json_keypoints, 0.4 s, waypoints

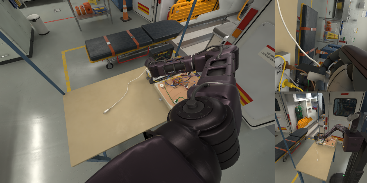R 457 -486 1017, 10 -75 -65, 99 13 0, 2, tips 13 27 90, 17 46 92, 6 38 52, -9 36 47, -18 35 43. Base. Head -40 57. Camera 103 -49 1552, 41 -35 -84, -65 -76 0
{"arm": {"points": [444.8, -396.4, 1095.7, 445.5, -487.8, 1017.2, 467.6, -484.9, 1017.2], "thumb": [12.9, 27.1, 90.0], "index": [16.9, 46.4, 92.0], "middle": [5.7, 37.6, 52.2], "ring": [-8.9, 35.7, 47.0], "little": [-18.2, 34.8, 42.8]}, "base": [0.0, 0.0, 0.000], "head": [-0.706, 0.995]}

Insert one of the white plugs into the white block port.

{"arm": {"points": [450.4, -434.3, 1014.6, 450.8, -535.0, 948.5, 470.7, -533.3, 949.2], "thumb": [16.6, 43.6, 81.4], "index": [18.9, 30.9, 81.4], "middle": [5.7, 37.7, 52.1], "ring": [-8.6, 35.6, 47.1], "little": [-17.8, 34.8, 42.7]}, "base": [0.0, -0.2, 0.000]}
